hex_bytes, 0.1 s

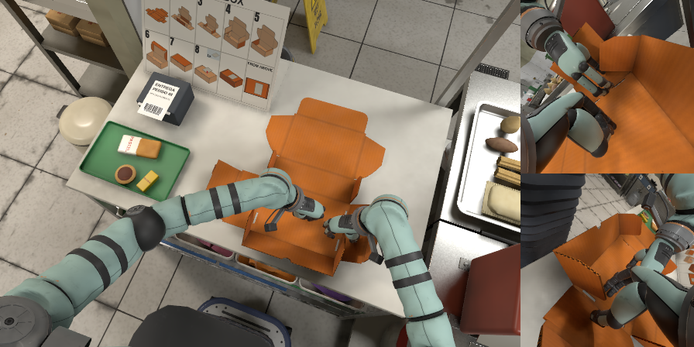R 188 940 211, 21 97 -12, -90 24 36, 35, tips 13 16 104, 18 63 105, 4 63 105. L 111 964 266, 1 100 0, -100 1 8, 0, tips 18 -37 67, 14 -41 105, 5 -37 62. Base. Camera 978, -2 93 38, 100 2 0

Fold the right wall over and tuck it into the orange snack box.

8037FC7F1800800800908800800800800800800800800800800800800800800800FE8800800800800800800800800800800800800
